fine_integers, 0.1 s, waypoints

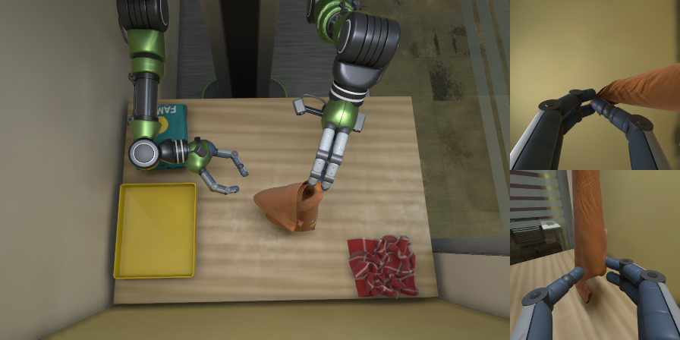R 503 -10 281, 52 83 -21, 85 -52 8, 31, tips 0 -25 145, 12 23 147, -12 23 146. L 558 143 546, 93 -32 -17, -14 11 -98, 0, tips 0 4 141, 12 -7 145, -12 -5 144. Base. Camera 662 23 1093, -22 2 -97, 2 100 1
50303,-994,28079,-17835,-10840,-15068,3074,0,-2471,14540,1152,2315,14660,-1151,2312,14648,55830,14314,54606,-10778,16160,-13037,0,0,384,14111,1151,-726,14496,-1152,-533,14387,0,0,0

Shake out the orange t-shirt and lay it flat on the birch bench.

50350,-1015,28112,-17849,-10897,-15112,2970,0,-2479,14535,1151,2301,14665,-1151,2286,14643,55792,14317,54641,-9819,16645,-12888,0,0,-862,13477,1152,662,13799,-1152,496,13871,-47,-18,0
